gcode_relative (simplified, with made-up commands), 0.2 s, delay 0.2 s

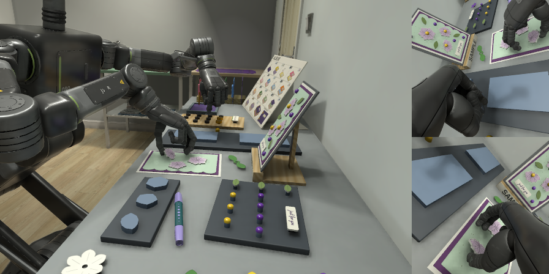R 469 -66 21, 5 -1 -100, 90 43 4, 50, tips 15 14 124, 24 79 125, 7 79 125, -10 40 66, -21 39 59. L 514 127 93, 0 0 -100, -66 75 -1, 0, tips 21 -44 80, 17 -48 124, 7 -44 74, -10 -40 66, -22 -39 60. Base. Camera 763 -785 325, -26 91 -32, 96 28 3

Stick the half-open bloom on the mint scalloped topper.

T1 G91 G1 X0.0 Y0.0 Z0.0 A0.0 B0.0 C0.0 S50.9
